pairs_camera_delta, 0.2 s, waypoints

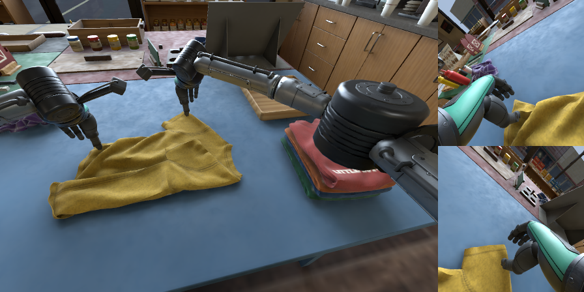R -112 -130 604, -4 65 76, -27 -74 62, 45, tips 15 17 124, 21 77 125, 4 77 125, -13 77 121, -28 79 109. L -327 -19 488, -6 67 74, 62 61 -49, 39, tips 14 -20 124, 21 -74 126, 4 -74 125, -13 -75 122, -27 -77 109. Base. Head -6 30. Camera 379, 3 -71 -71

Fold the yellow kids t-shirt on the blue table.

R: position x=+0 y=+9 z=+10 grip=+1 thumb thumb_x=+0 thumb_y=+0 thumb_z=+0 middle middle_x=+0 middle_y=+0 middle_z=+0 ring ring_x=+0 ring_y=+0 ring_z=+0 little little_x=+0 little_y=+0 little_z=+0 | L: position x=-1 y=+9 z=+10 thumb thumb_x=+0 thumb_y=-1 thumb_z=+0 index index_x=+0 index_y=+0 index_z=+0 middle middle_x=+0 middle_y=+0 middle_z=+0 ring ring_x=+0 ring_y=+0 ring_z=+0 little little_x=+0 little_y=+0 little_z=+0 | base forward=+0 left=+0 turn_left=+0.0
